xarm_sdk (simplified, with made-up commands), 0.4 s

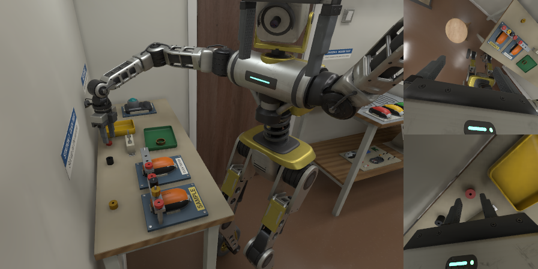R 458 -456 40, 0 1 -100, -76 -65 -1, 42. L 381 223 475, 0 0 -100, 0 -100 0, 110. Base. Camera 698 435 555, -55 -66 -51, -78 63 1
right.set_servo_cartesian([457.8, -456.0, 40.4, -179.7, 0.3, -49.8])
right.set_gripper_position(324)
left.set_servo_cartesian([381.4, 222.7, 474.8, 180.0, 0.0, 0.1])
left.set_gripper_position(850)
base.move(0.0, 0.0, 0.0)

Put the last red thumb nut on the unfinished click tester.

right.set_servo_cartesian([461.4, -460.8, 18.9, -180.1, -0.2, -49.8])
base.move(-0.2, 0.0, 0.0)
